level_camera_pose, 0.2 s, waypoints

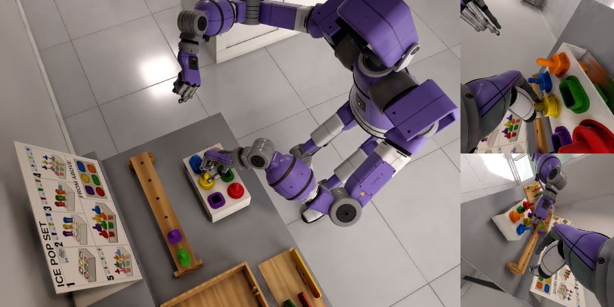R -130 991 694, -54 79 -29, 46 0 -89, 15, tips 15 26 124, 15 68 126, 6 44 74, -10 40 66. L -38 1105 464, -46 77 -45, 71 2 -70, 3, tips 16 -33 124, 16 -57 126, 7 -46 63, -10 -43 55. Base. Camera 1234, 3 90 44, 100 -3 0
R467748424446579471546500411015t500500500i500500500m500500500r500500500 L491776366454577455571502430003t500500500i500500500m500500500r500500500 B500500500

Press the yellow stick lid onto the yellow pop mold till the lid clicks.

Rt501500500 L491778366454577455571502430000t502488496i502512495
